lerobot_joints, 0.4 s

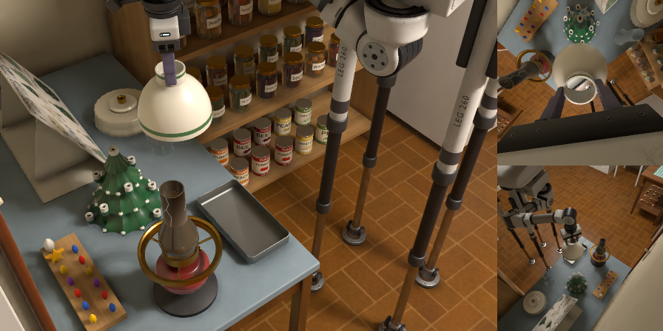R joints 93 109 -69 102 -66 106 -121, 597 -274 1158, 0 0 -100, -68 -73 0, 57. Torso joints 660. Camera 1197 402 1774, -56 -45 -70, -63 78 0
{"j1.pos": 92.6, "j2.pos": 109.0, "j3.pos": -68.6, "j4.pos": 101.7, "j5.pos": -66.2, "j6.pos": 105.6, "j7.pos": -121.2, "grip.pos": 52, "t1.pos": 660.2}

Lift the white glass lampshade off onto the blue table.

{"j1.pos": 105.7, "j2.pos": 105.3, "j3.pos": -74.1, "j4.pos": 109.1, "j5.pos": -70.1, "j6.pos": 99.4, "j7.pos": -130.0, "grip.pos": 46, "t1.pos": 660.2}
